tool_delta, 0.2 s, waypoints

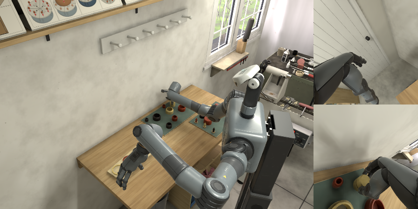R 146 1235 1698, 0 100 0, 14 0 99, 34, tips 17 21 123, 26 71 125, 6 71 125, -14 43 56. L -95 939 746, 0 100 1, 74 -1 67, 96, tips 17 13 122, 29 -106 123, 6 -107 125, -18 -107 121. Camera 2169, 1 60 80, 100 -2 0

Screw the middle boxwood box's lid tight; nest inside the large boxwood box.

R501500497500500496485t505537486i499481495m500481493r500500500 L502501500500500500500
